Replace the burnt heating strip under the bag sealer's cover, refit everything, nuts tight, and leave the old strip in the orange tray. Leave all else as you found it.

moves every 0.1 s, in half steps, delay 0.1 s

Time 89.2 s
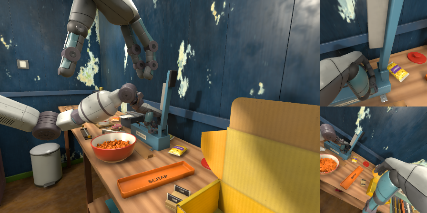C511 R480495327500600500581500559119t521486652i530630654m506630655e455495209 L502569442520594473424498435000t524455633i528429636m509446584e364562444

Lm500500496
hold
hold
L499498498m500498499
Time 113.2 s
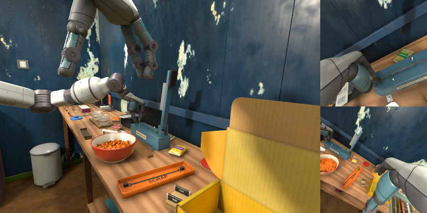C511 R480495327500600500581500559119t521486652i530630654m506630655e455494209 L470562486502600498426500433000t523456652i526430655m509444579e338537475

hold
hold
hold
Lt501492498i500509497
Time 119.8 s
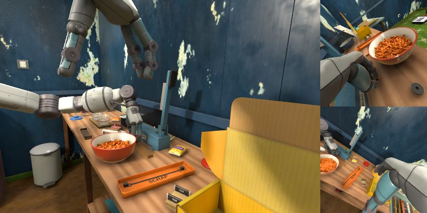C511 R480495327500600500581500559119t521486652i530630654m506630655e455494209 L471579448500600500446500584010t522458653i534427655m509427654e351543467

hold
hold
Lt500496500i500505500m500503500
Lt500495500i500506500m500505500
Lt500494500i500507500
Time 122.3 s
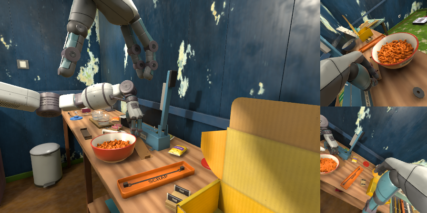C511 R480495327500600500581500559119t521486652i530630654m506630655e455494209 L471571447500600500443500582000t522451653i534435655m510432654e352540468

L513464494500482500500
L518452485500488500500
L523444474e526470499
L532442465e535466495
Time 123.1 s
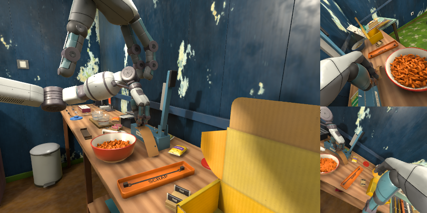C511 R480495327500600500581500559119t521486652i530630654m506630655e455494209 L481551438500600500435500576000t522451653i534435655m510432654e362530465

L512478486
L509478491
L507474493
L505462494
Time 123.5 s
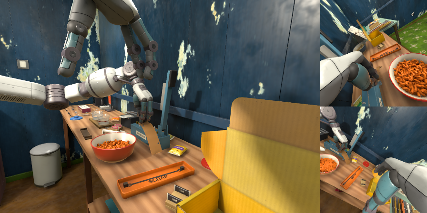C511 R480495327500600500581500559119t521486652i530630654m506630655e455494209 L484546435500600500435500576000t522451653i534435655m510432654e366528464

L502448496
L499438498
L497436502t503484494m498508496
L491440511e501464509
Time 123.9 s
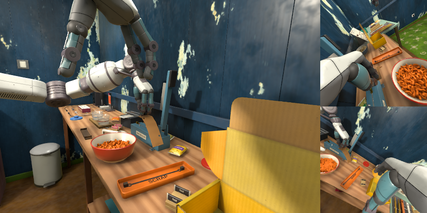C511 R480495327500600500581500559119t521486652i530630654m506630655e455494209 L484535434500600500435500576000t522451653i534435655m510432654e368522464

L483446524e493464515
L470462541
L458476552m500507497
L452488561
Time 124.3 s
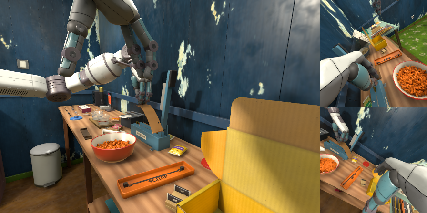C511 R480495327500600500581500559119t521486652i530630654m506630655e455494209 L479525440500600500435500576000t522451653i534435655m508433654e364517469

L456492563
L470494565
L488494567
L515496560
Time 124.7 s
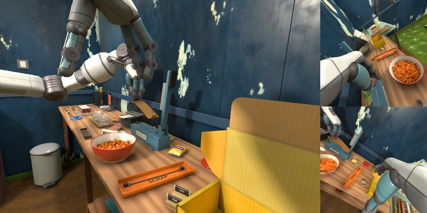C511 R480495327500600500581500559119t521486652i530630654m506630655e455494209 L471523454501600500435501576000t522451653i534435655m509433654e358516472

L538500551e532468487
L553506544
L550512540
L535532532
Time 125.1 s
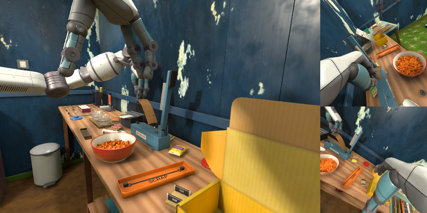C511 R480495327500600500581500559119t521486652i530630654m506630655e455494209 L479523465500600499435501576000t522451653i534435655m509433654e366510468

L517548527
L497562527
L484564526
L474558528502500499500
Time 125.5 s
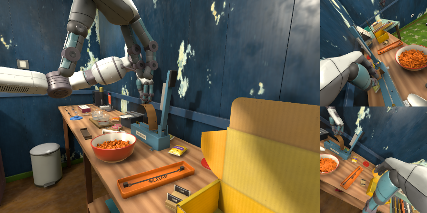C511 R480495327500600500581500559119t521486652i530630654m506630655e455494209 L482534471500600499435500576000t522451653i534435655m509433654e366515468

L470548531
L476532524e473514514
L483522517
L491510509
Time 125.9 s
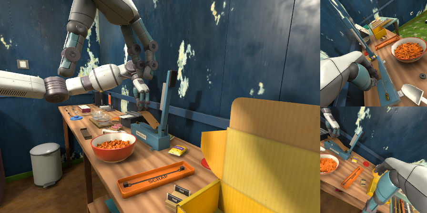C511 R480495327500600500581500559119t521486652i530630654m506630655e455494209 L476543477500600500435500576000t522451653i534435655m509433654e360519470

hold
hold
L497508502
L493514505
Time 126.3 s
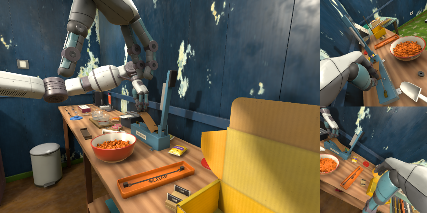C511 R480495327500600500581500559119t521486652i530630654m506630655e455494209 L476544477500600500435500576000t522451653i534435655m509433654e359520471

L492522506500498500500
L495524506
L495526506
L496524505
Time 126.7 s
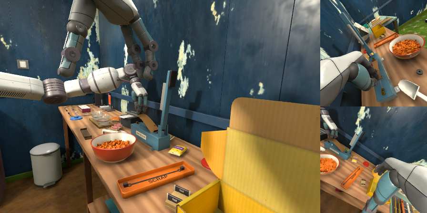C511 R480495327500600500581500559119t521486652i530630654m506630655e455494209 L474549479500600500434500575000t522451653i534435655m509433654e357523471

L498526504
L498522504
L497514502
L498504501
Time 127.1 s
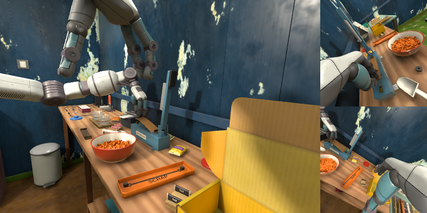C511 R480495327500600500581500559119t521486652i530630654m506630655e455494209 L473553480500600500434500575000t522451653i534435655m509433654e356525471

hold
hold
L500506500
L498512501500502500500
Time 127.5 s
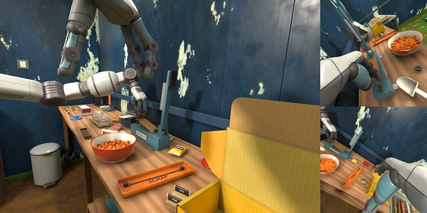C511 R480495327500600500581500559119t521486652i530630654m506630655e455494209 L473554480500600500434500575000t522451653i534434655m509433654e356525471

L498516501
L500514503500502500500
L501514502
L500514500
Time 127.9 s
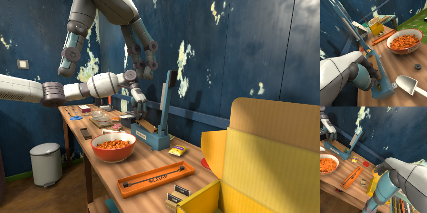C511 R480495327500600500581500559119t521486652i530630654m506630655e455494209 L473557480500600500435500576000t522451653i534434655m509433654e357526470

L500516500
L498514501
L500512500
L500510500
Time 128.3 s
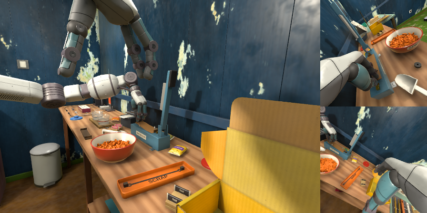C511 R480495327500600500581500559119t521486652i530630654m506630655e455494209 L473560480500600500435500576000t522451653i534434655m509433654e356528470

L500506500
L500502500
hold
hold
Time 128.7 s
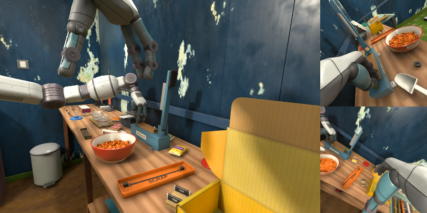C511 R480495327500600500581500559119t521486652i530630654m506630655e455494209 L473561480500600500435500576000t522451653i534434655m509433654e356528470

Lt501492497i499504498m500504498
Lt501500500i500501500m500501500
Lt500501500i500499500m500499500
Li500499500
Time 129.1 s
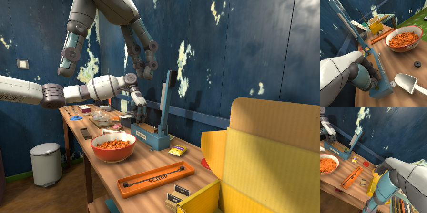C511 R480495327500600500581500559119t521486652i530630654m506630655e455494209 L473561480500600500435500576000t522453653i534434655m509432654e356528470

Li500499500m500499500
Lt500501500i500499500m500498500
Lt500505500i500495500m500495500
Lt500506500i500492499m500495500
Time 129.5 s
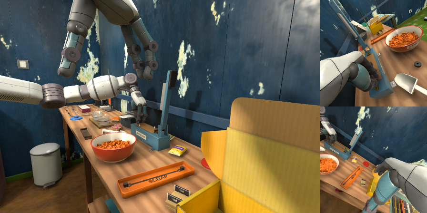C511 R480495327500600500581500559119t521486652i530630654m506630655e455494209 L473561480500600500435500576003t522454653i534431655m509429654e356528470

Lt500507500i500494499m500497500
Lt499507501i500498500
Lt499507501
Lt499507501
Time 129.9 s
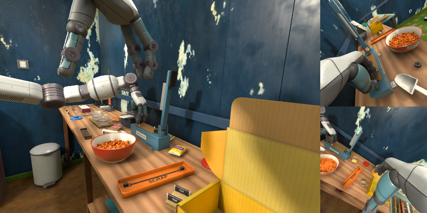C511 R480495327500600500581500559119t521486652i530630654m506630655e455494209 L473561480500600500435500576010t522457652i534426655m509426654e356528470

L500496503t499507502
L500486503t499506502
L500472500t499501501e499482506
L500456500t500496500
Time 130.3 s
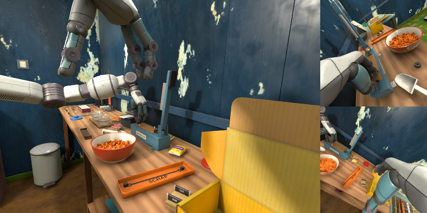C511 R480495327500600500581500559119t521486652i530630654m506630655e455494209 L473558480500600500435500576017t521464654i534426655m509426654e356526471

L500454500t500494499
L500464497
L500478497
hold
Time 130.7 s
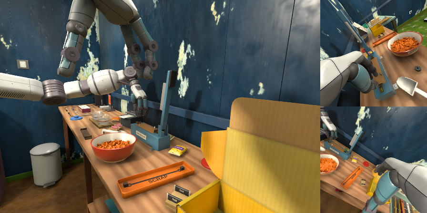C511 R480495327500600500581500559119t521486652i530630654m506630655e455494209 L473550480500600500435500576011t521458653i534426655m509426654e357523471

hold
hold
L495500513500490500500t500504500i500496500m500496500
L491500529500476500500t500507500i500492500m500492500
L484500550500456503500t500510500i500490500m500490500
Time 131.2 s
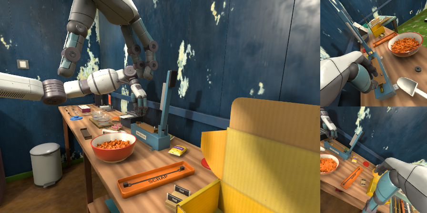C511 R480495327500600500581500559119t521486652i530630654m506630655e455494209 L473550482500600500431500573015t521460653i534424655m509424654e354523472

L478502567500442503500t500511500i500489500m500489500
L474500577500434503500t500511500i500489500m500489500e433502530
L473502580501430502500t501511500i500489500m500489500e432500528
L473500583501428502500t501509500i500492500m500492500e438498524
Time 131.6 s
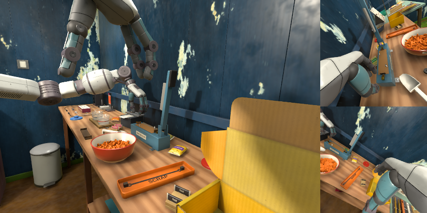C511 R480495327500600500581500559119t521486652i530630654m506630655e455494209 L468550496497600499407498538043t521473653i534410655m509410654e342524478

L474502582501428502500e448496520
L473502583501428502500
L473502583501428502500t500501500
L473502583502428503500
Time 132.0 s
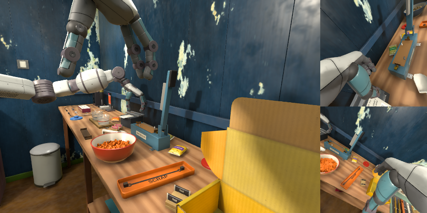C511 R480495327500600500581500559119t521486652i530630654m506630655e455494209 L462550513496600498401496486056t522480653i534404655m509404654e333523481

L474504582502430503500
L478506577502434503500
L485512572502442503500
L496518554501462502500e518490497
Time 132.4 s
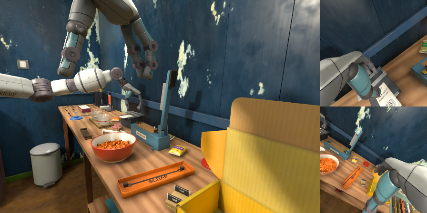C511 R480495327500600500581500559119t521486652i530630654m506630655e455494209 L457551530496600496420494440056t522481653i534404655m509404654e333521482

L506520533501482502500
L506512515
L502506503503498500500
hold
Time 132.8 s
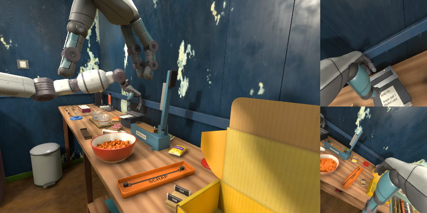C511 R480495327500600500581500559119t521486652i530630654m506630655e455494209 L458554536496600495429493430056t522480653i534404655m509404654e336520481

hold
L502512503
L506524505
L505530504
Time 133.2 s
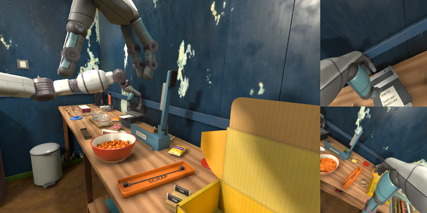C511 R480495327500600500581500559119t521486652i530630654m506630655e455494209 L458556536496600496429494430056t522481653i534404655m509404654e336521481

L501524502
L500520500
L500516500
hold
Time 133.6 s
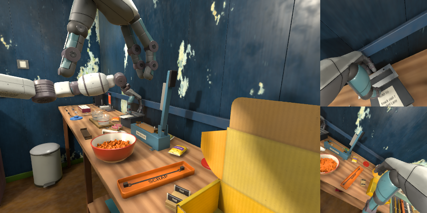C511 R480495327500600500581500559119t521486652i530630654m506630655e455494209 L458561537496600496429494430056t522481653i534404655m509404654e336523480

L500504500
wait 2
Lt500496500i500504500m500503500
Lt500493500i500507500m500506500
Lt500490500i500510500m500509500
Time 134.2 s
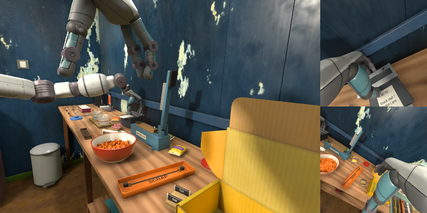C511 R480495327500600500581500559119t521486652i530630654m506630655e455494209 L458562537495600496429494430054t522480653i534406655m509405654e336523480

Lt500499500i500501500m500503500
Lt500492499i499503499
Lt501483497i499506498m500505498
Lt502477496i499510498m499508497
hold
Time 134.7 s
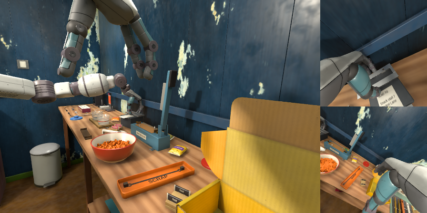C511 R480495327500600500581500559119t521486652i530630654m506630655e455494209 L458562537495600496429494430049t521478653i534408654m509408654e336523480

Lt502477496i499511498m500510498
hold
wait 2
L500500500
L499494498
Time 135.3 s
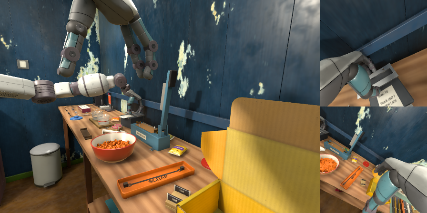C511 R480495327500600500581500559119t521486652i530630654m506630655e455494209 L458561537495600496429494430048t521477653i534408654m509408654e336523480

L498486497
L493478493
L491474491t501479495i499512498m499510497
L490478492
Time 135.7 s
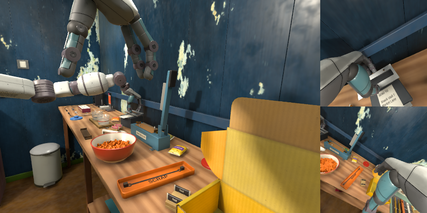C511 R480495327500600500581500559119t521486652i530630654m506630655e455494209 L457558535496600496429494430039t521471653i534412654m509412654e335523481

L494484495
L498492497t503480495i499510498m500509498
hold
hold
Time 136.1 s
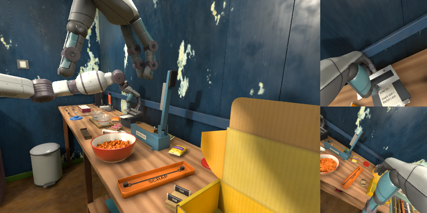C511 R480495327500600500581500559119t521486652i530630654m506630655e455494209 L456556534496600496429494430039t521472653i534413654m510412654e334522481

hold
L504486492
L509476479498500501500
L522480448497502502500e513490498
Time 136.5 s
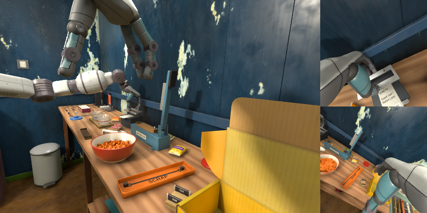C511 R480495327500600500581500559119t521486652i530630654m506630655e455494209 L457553533496600496429494430039t521472653i534413654m510412654e335521481

L536492419495504503500e520498493
L547498401495504503500e531504488
L550498394496504505500e538506485
L551498391496506505500e543506482
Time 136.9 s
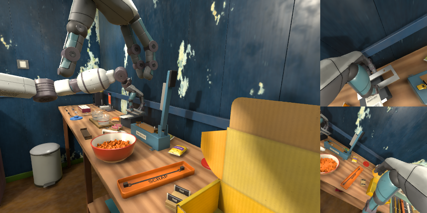C511 R480495327500600500581500559119t521486652i530630654m506630655e455494209 L466553513493600493427490432039t521472653i534413654m510412654e341522479

L549498389495506503500t504479495m499508498e545506481
L549498389493506505500e550504477
L549500389493506505500e553506475
L551500391493506505500e556504473
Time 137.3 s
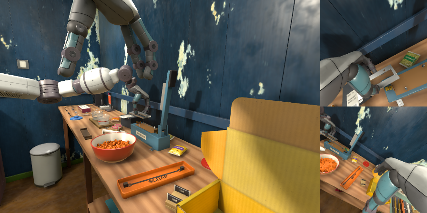C511 R480495327500600500581500559119t521486652i530630654m506630655e455494209 L476552489490599490425486436039t521472653i534413654m509413654e351523474

L551502391495504503500e557502470
L546504399495504503500
L541508412495504503500
L524522444
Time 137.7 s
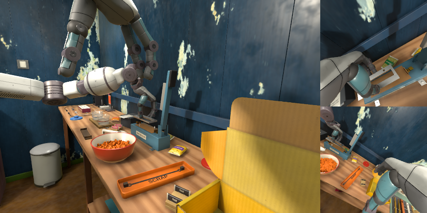C511 R480495327500600500581500559119t521486652i530630654m506630655e455494209 L486554468487598487423481439039t522472653i534413654m509413654e362524468

L512530475498502501500
L502522496
L500506500
hold
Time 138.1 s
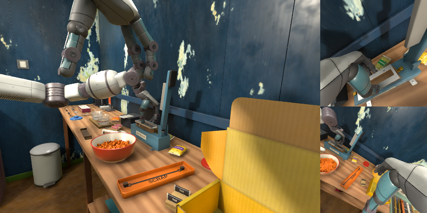C511 R480495327500600500581500559119t521486652i530630654m506630655e455494209 L487558465486598486423480440039t522472653i534413654m509413654e363526466

hold
L503502500500502500500
L504506502503504500500
L503508500
